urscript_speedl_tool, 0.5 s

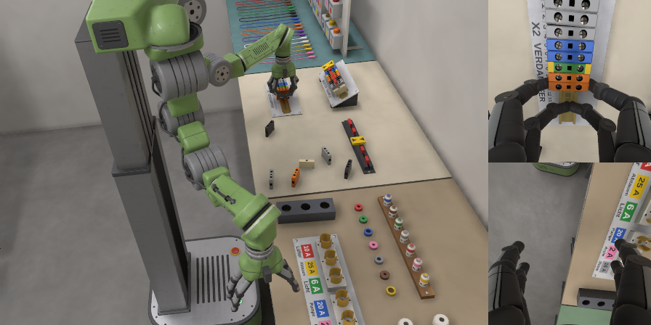R -22 916 612, 0 100 0, 95 0 30, 126, tips 18 -74 147, 18 74 147, -18 74 147, -18 -74 147. L 89 1016 1598, 1 100 3, 99 -1 10, 45, tips 18 29 144, 18 -32 144, -18 -4 139, -18 5 140. Base. Camera 1057, -5 65 76, 100 7 0

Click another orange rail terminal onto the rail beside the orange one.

speedl(in_tool([0.001, 0.002, 0.000, 0.00, 0.00, 0.00]), a=5) # right
rq_move(0) # right
set_thumb([0.000, 0.000, 0.000]) # right
set_index([0.000, 0.000, 0.000]) # right
set_middle([0.000, 0.000, 0.000]) # right
set_ring([0.000, 0.000, 0.000]) # right
speedl(in_tool([-0.006, 0.005, -0.071, -0.02, 0.02, -0.02]), a=5) # left
rq_move(151) # left
set_thumb([0.000, 0.063, 0.020]) # left
set_index([0.000, -0.090, 0.033]) # left
set_middle([0.000, -0.051, 0.031]) # left
set_ring([0.000, 0.053, 0.030]) # left
set_base([0.000, 0.000, 0.000])
